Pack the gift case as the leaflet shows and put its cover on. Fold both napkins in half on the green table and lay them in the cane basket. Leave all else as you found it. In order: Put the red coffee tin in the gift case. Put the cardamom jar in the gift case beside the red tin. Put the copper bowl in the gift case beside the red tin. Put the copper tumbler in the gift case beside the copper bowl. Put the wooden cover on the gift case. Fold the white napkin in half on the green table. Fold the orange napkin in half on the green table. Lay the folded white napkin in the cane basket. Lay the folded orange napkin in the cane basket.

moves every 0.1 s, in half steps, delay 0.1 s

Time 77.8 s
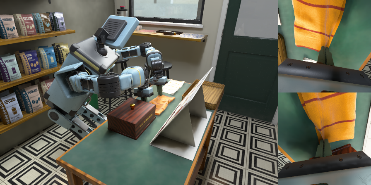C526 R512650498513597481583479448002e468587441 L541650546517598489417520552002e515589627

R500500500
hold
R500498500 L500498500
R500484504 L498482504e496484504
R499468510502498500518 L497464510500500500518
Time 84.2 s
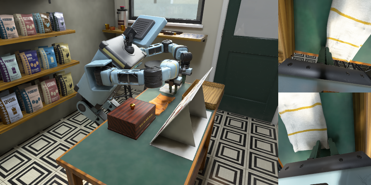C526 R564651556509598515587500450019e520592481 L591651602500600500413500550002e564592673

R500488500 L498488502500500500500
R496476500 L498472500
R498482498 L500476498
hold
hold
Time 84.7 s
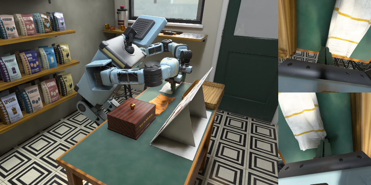C526 R563647556509598515587500450003e519590481 L591647602500600500413500550002e564591673

hold
R500498500
hold
R500496500 L500496500
R500480500 L500478500
R500458500 L500456500
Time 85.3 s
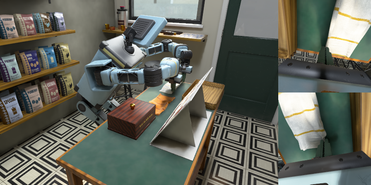C526 R563647556509598515587500450003e519590481 L591647602500600500413500550002e564591673

R500428500 L500428500e494466496
R500404500 L500406500e492458493
R500394500 L500394500e491454491
R496396502 L498396502e491454487
R479402506504500506500 L481402507504500506500
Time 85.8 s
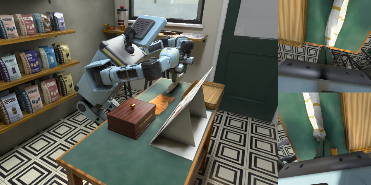C526 R564626556509598515587500450003e517580483 L591626602500600500413500550002e562582672

R457412513507500513500 L459414515507500513500
R430438521511500519500 L432438521513500519500
R414464526512500525500e489488491 L414462526514500523500e487478507
R422480518512500525500 L424478518514500523500
R448484504510500521500 L449486506513500519500
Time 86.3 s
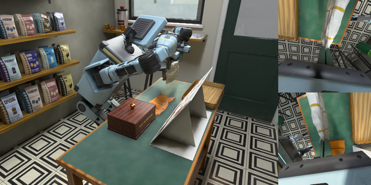C526 R552607559498598521586512450003e514572483 L579606605489599506414488550002e559573671

R504494478505500508500 L503496480505500508500
R555500458498500496500 L553502456498500498500
R582504446493500489500 L580504446495500492500e518496443
R590504445491500487500 L590504445491500485500e516494441
R592504445491500485500 L593504443491500483500e515498439
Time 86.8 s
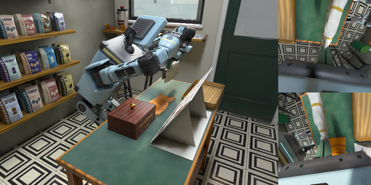C526 R551604555490596526585521451003e514574481 L578604601481597511416478549002e562571661

R592504445491500483500 L593506443491500483500e515502433
R593506443491500485500 L593508443491500483500e513504431
R592508445491500485500 L593510443491500485500e510504427
R584522452493500485500 L584524448493500487500
R575542458495502488500 L574542455495500490500
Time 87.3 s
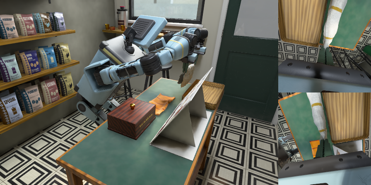C526 R578606538503598518587506450003e517575485 L606605584495600502413494550002e566572642

R561560466497500492500 L561562466497502492500
R548572474496500494500 L548574474497502492500
R544574477493500487500 L544576475493500487500
R544570475489500481500 L544572473489500481500
R546562473486500475500 L544564473484500473500e510524523
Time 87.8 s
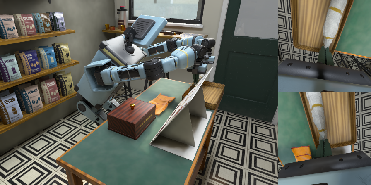C526 R594622528512598513587496450003e520584487 L622621574503600498414504550002e569581631

R546556473484500469500 L546554473482500469500
R546552475482500467500 L546550475480500468500
R546552475482500469500 L544552475480500468500
R540548479486500473500 L538550477484500473500
R531546482488500479500 L532546480488500479500
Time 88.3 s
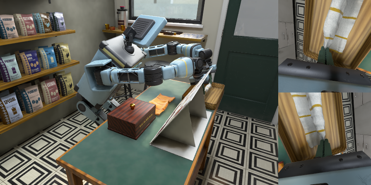C526 R607638521538592498581465453002e520590482 L634637567530594483419535547002e571589638

R525540484491500483500 L525538484489500483500
R521532490493500487500e498508498 L519532489491500487500
R512520495497500492500 L510518495
hold
L500498500500500498500
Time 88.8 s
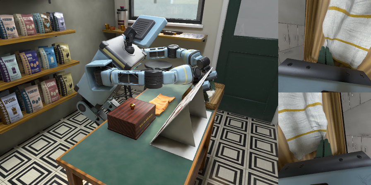C526 R613648517551585491575450457002e520594482 L641647564543587475424549543002e572596639

Le500494500
hold
hold
hold
R500500498500500500520
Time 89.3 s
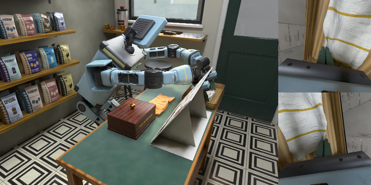C526 R613648517551585491575450456002e520594481 L641647564543587475425550543002e572595639

hold
R500500500
hold
R498498502
R494480502
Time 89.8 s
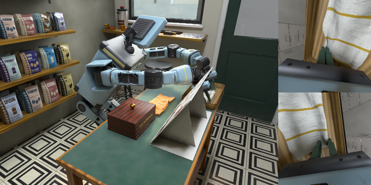C526 R613648517552585491575450456022e520594481 L641647564543587475425550543002e572595639

R488458501 L500500500500500500520
R480430502
R476410504 L498498500
R474400504 L494482502
R471398506 L486466501500500500518
